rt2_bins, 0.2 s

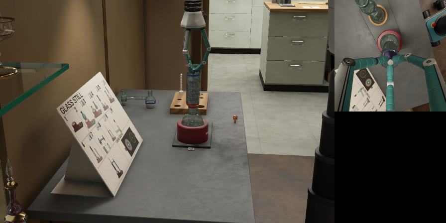R 482 -174 276, -1 1 -100, -51 86 1, 9, tips 0 -10 199, 10 6 199, -10 6 199. Base. Camera 510 1367 648, 4 -94 -33, -100 -4 -1

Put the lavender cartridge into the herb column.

0 128 128 126 128 128 128 255 128 128 128 128 128 128 128 128 128 128 128 128
